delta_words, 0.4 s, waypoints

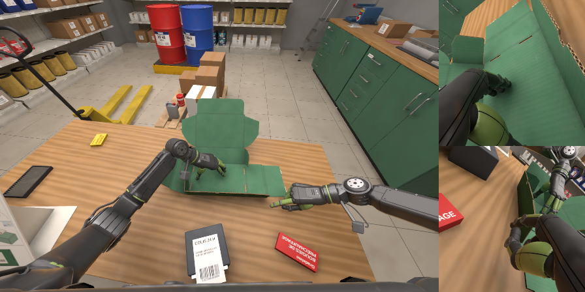R 258 590 220, -30 95 4, -94 -30 16, 0, tips 33 78 95, 29 110 122, 6 40 64, -10 38 59, -22 37 55. L -40 597 359, 2 100 0, -98 2 -17, 96, tips 15 12 123, 21 -106 124, 4 -106 125, -13 -107 122, -28 -104 102. Base. Head -1 48. Camera 1413, 0 74 67, 100 0 0

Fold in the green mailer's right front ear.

R left 30 up 10 away 50 tipaway 0t500500500m500500500r500500500l500500500 L left 1 down 4 tipleft 1t500499500i500501501m501497500r500500500l500500500 B500500500
